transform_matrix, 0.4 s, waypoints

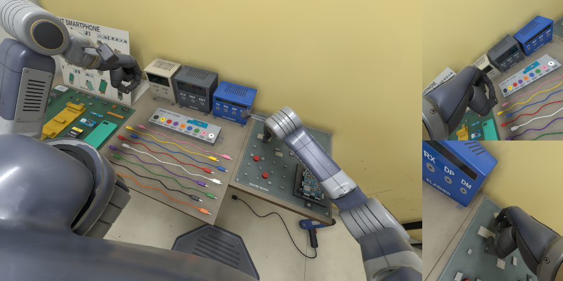R 546 -26 27, 2 0 -100, 100 -3 2, 16, tips 17 25 106, 17 69 108, 6 43 74, -10 41 65, -21 39 59. L 390 394 236, 0 0 -100, -100 0 0, 0, tips 18 -41 104, 20 -52 105, 7 -44 66, -10 -42 58, -22 -41 53. Base. Camera 99 28 567, 52 21 -83, 37 -93 0
right matrix: 0.027 0.999 0.018 0.546 1.000 -0.027 0.000 -0.026 0.001 0.018 -1.000 0.027; gripper: 0.016; thumb: 0.017 0.025 0.106; index: 0.017 0.069 0.108; middle: 0.006 0.043 0.074; ring: -0.010 0.041 0.065; little: -0.021 0.039 0.059
left matrix: -0.004 -1.000 0.001 0.390 -1.000 0.004 -0.001 0.394 0.001 -0.001 -1.000 0.236; gripper: 0.000; thumb: 0.018 -0.041 0.104; index: 0.020 -0.052 0.105; middle: 0.007 -0.044 0.066; ring: -0.010 -0.042 0.058; little: -0.022 -0.041 0.053
base: 0.000 0.000 0.000

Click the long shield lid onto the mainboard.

right matrix: 0.021 1.000 0.022 0.546 1.000 -0.021 -0.001 -0.027 0.000 0.022 -1.000 0.006; thumb: 0.017 0.025 0.107; ring: -0.010 0.041 0.066
left matrix: -0.004 -1.000 0.001 0.390 -1.000 0.004 0.000 0.393 0.000 -0.001 -1.000 0.235; thumb: 0.018 -0.045 0.101; index: 0.020 -0.049 0.104; middle: 0.007 -0.045 0.061; ring: -0.010 -0.044 0.055; little: -0.022 -0.042 0.050
base: 0.000 0.000 0.001
